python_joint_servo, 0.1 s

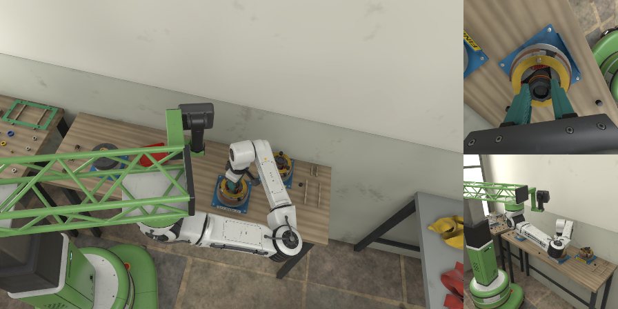R joints 20 74 -91 120 -104 97 142, 602 232 104, 0 0 -100, -69 -72 0, 33. Torso joints 419. Base. Camera 374 -378 1313, 16 52 -84, 98 -15 10
arm.servo_j([0.351, 1.297, -1.590, 2.086, -1.824, 1.688, 2.487])
arm.gripper.move(0.033)
torso.move(0.419)
base.move(0.000, 0.000, 0.000)

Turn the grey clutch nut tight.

arm.servo_j([0.350, 1.263, -1.565, 2.085, -1.833, 1.724, 2.836])
arm.gripper.move(0.020)
